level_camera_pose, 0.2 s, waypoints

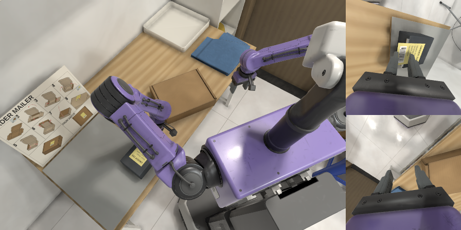R 315 935 629, 0 100 0, -95 0 -32, 60. L -121 981 356, -28 88 -38, -54 -47 -70, 28. Base. Camera 1867, -1 89 46, 100 1 0
R579734407500600500405500468060 L470745339472588462446453430028 B500500500

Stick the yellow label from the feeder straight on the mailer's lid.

L469750340472588462446453430028
